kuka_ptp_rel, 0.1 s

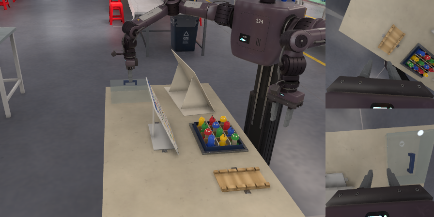R joints 103 68 -127 71 -68 13 -57, 473 -529 177, -1 -1 -100, -49 -87 1, 40. L joints 135 66 -136 105 -82 15 -58, 447 391 308, -1 0 -100, -2 -100 0, 43. Torso joints 843. Base. Camera 1391 866 840, -57 -68 -46, -78 63 3

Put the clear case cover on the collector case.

R: PTP_REL {A1 -0.02, A2 -0.27, A3 0.04, A4 0.02, A5 -0.09, A6 -0.05, A7 0.26}
L: PTP_REL {A1 -0.24, A2 -0.10, A3 -0.12, A4 -0.54, A5 0.21, A6 0.08, A7 -0.43}
SET_base({forward -11.7, left -20.2, turn_left -0.06})
